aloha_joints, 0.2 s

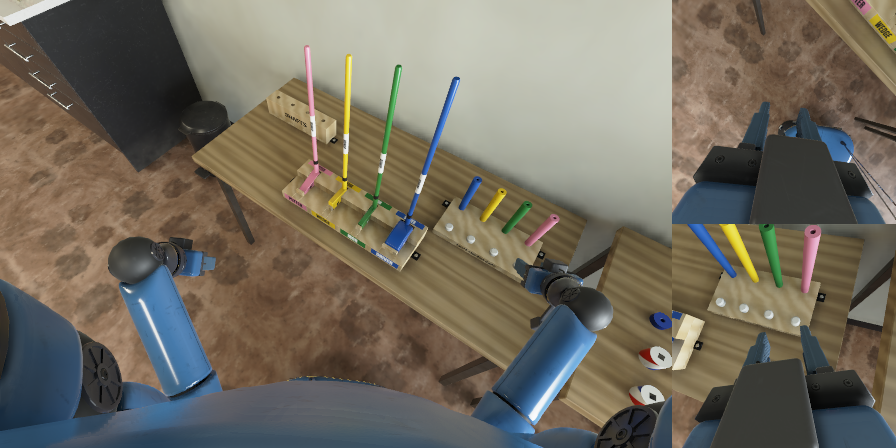R joints 38 -8 112 23 -67 -35, 474 -421 142, 69 -8 -72, -9 -100 2, 46. L joints 33 -13 134 13 -99 -28, 378 349 189, 41 0 -91, 0 -100 0, 40. Torso joints 641. Base. Camera 98 7 872, 52 6 -85, 11 -99 0
[0.574, -0.230, 2.330, 0.226, -1.736, -0.494, 0.43, 0.661, -0.133, 1.957, 0.400, -1.171, -0.609, 0.48, 0.641, 0.000, 0.000, 0.000]

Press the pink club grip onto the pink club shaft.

[0.572, -0.229, 2.329, 0.225, -1.735, -0.493, 0.43, 0.668, -0.071, 1.704, 0.536, -0.838, -0.718, 0.48, 0.641, 0.000, 0.000, 0.000]
